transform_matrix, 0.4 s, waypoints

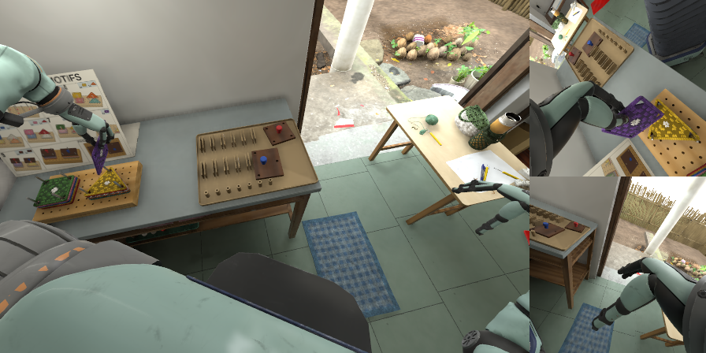R 421 -337 175, -15 40 -90, 94 34 0, 81, tips 13 -10 103, 18 89 104, 3 90 105. L 287 586 209, -20 35 -91, -49 77 41, 2, tips 12 -32 105, 18 -46 106, 3 -48 105. Base. Head 20 54. Camera 102 26 618, 48 20 -85, 34 -94 -3
right matrix: -0.305 0.941 -0.145 0.421 0.852 0.338 0.400 -0.337 0.426 -0.002 -0.905 0.175; gripper: 0.081; thumb: 0.013 -0.010 0.103; index: 0.018 0.089 0.104; middle: 0.003 0.090 0.105
left matrix: -0.850 -0.485 -0.203 0.287 -0.526 0.774 0.354 0.586 -0.015 0.407 -0.913 0.209; gripper: 0.002; thumb: 0.012 -0.032 0.105; index: 0.018 -0.046 0.106; middle: 0.003 -0.048 0.105
base: 0.000 0.000 0.000
head: 0.347 0.941

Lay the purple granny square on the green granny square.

right matrix: -0.305 0.941 -0.145 0.421 0.852 0.338 0.400 -0.338 0.426 -0.002 -0.905 0.175
left matrix: -0.853 -0.345 -0.392 0.230 -0.523 0.553 0.649 0.667 -0.007 0.758 -0.652 0.212; gripper: 0.000; thumb: 0.014 -0.042 0.102; index: 0.017 -0.039 0.104; middle: 0.003 -0.045 0.104
